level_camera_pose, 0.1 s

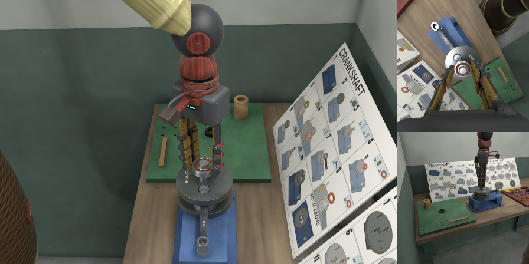R -14 564 581, 0 100 0, -81 0 58, 45. Camera 743, -3 64 77, 100 4 0
R497641395500600500419500558045

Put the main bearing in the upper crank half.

R497642395500600500419500558035
